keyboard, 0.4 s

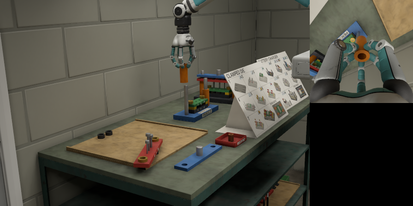R 126 266 1855, 0 100 0, -81 0 59, 32, tips 0 -24 146, 23 -8 145, 14 20 146, -14 19 146, -21 -7 145. Base. Camera 544, -1 23 97, 100 4 0

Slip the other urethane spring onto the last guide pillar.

> d9 f11 w22 x15
